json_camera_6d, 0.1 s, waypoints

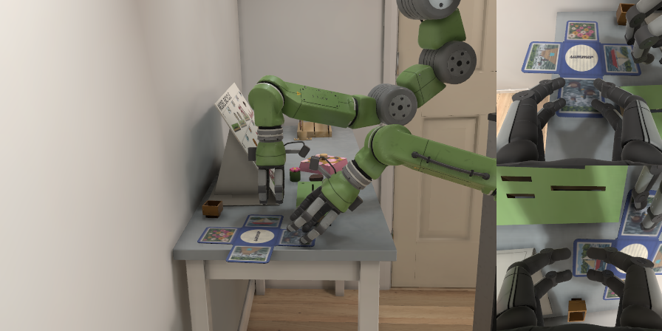R 58 89 1220, 4 98 18, -11 18 -98, 20, tips 18 -18 130, 18 18 131, -18 19 131, -18 -19 131. L 111 130 1094, -66 68 32, 18 -27 95, 42, tips 18 29 147, 18 -29 147, -18 -29 146, -18 28 146. Base. Camera 457, -5 -96 -27
{"right": {"position": [0.058, 0.089, 1.220], "rotation": [0.993, -0.023, -0.114, -0.108, 0.181, -0.978], "gripper": 0.020, "thumb": [0.018, -0.018, 0.130], "index": [0.018, 0.018, 0.131], "middle": [-0.018, 0.019, 0.131], "ring": [-0.018, -0.019, 0.131]}, "left": {"position": [0.111, 0.130, 1.094], "rotation": [-0.726, -0.685, -0.059, 0.180, -0.273, 0.945], "gripper": 0.042, "thumb": [0.018, 0.029, 0.147], "index": [0.018, -0.029, 0.147], "middle": [-0.018, -0.029, 0.146], "ring": [-0.018, 0.028, 0.146]}, "base": [0.000, 0.000, 0.000]}

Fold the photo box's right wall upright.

{"right": {"position": [0.058, 0.089, 1.220], "rotation": [0.993, -0.026, -0.116, -0.110, 0.189, -0.976], "gripper": 0.020, "thumb": [0.018, -0.018, 0.131], "index": [0.018, 0.018, 0.130], "middle": [-0.018, 0.018, 0.130], "ring": [-0.018, -0.019, 0.130]}, "left": {"position": [0.123, 0.137, 1.096], "rotation": [-0.731, -0.680, -0.057, 0.178, -0.272, 0.946], "gripper": 0.042, "thumb": [0.018, 0.029, 0.147], "index": [0.018, -0.029, 0.147], "middle": [-0.018, -0.029, 0.147], "ring": [-0.018, 0.030, 0.148]}, "base": [0.000, 0.000, 0.000]}
